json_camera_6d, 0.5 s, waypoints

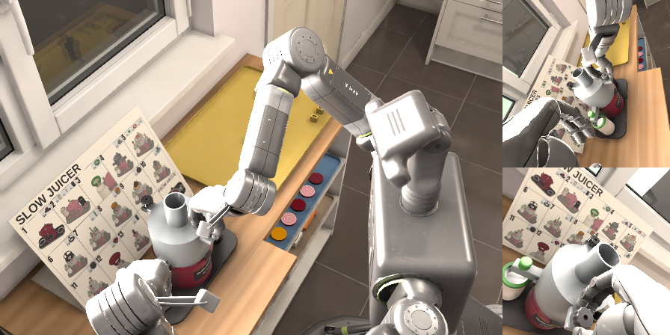R -90 134 1146, -1 68 74, -75 -49 45, 18, tips 13 30 124, 24 62 125, 6 63 125, -10 43 56, -22 42 51. L -148 227 881, 0 67 74, 7 74 -67, 32, tips 15 -23 124, 24 -70 125, 6 -70 125, -10 -40 66, -22 -39 59. Base. Camera 1957, 0 -68 -74
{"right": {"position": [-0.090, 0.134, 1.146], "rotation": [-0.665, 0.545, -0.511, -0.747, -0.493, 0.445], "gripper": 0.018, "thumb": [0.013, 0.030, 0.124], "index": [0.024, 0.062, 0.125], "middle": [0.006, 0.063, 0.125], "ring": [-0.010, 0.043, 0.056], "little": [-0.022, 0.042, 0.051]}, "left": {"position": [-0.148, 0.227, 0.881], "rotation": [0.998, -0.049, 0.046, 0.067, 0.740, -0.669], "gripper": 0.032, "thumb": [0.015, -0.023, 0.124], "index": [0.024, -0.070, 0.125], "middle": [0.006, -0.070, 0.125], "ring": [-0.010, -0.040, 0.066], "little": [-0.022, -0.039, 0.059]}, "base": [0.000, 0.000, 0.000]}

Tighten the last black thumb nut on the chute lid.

{"right": {"position": [-0.091, 0.134, 1.146], "rotation": [-0.974, -0.170, 0.153, 0.229, -0.719, 0.657], "gripper": 0.003, "thumb": [0.018, 0.054, 0.115], "index": [0.022, 0.053, 0.121], "middle": [0.006, 0.054, 0.121], "ring": [-0.011, 0.042, 0.056], "little": [-0.022, 0.042, 0.051]}, "left": {"position": [-0.149, 0.227, 0.882], "rotation": [0.998, -0.049, 0.045, 0.067, 0.741, -0.669], "gripper": 0.032, "thumb": [0.015, -0.023, 0.124], "index": [0.024, -0.070, 0.125], "middle": [0.006, -0.070, 0.125], "ring": [-0.010, -0.040, 0.066], "little": [-0.021, -0.039, 0.059]}, "base": [0.000, 0.000, 0.000]}
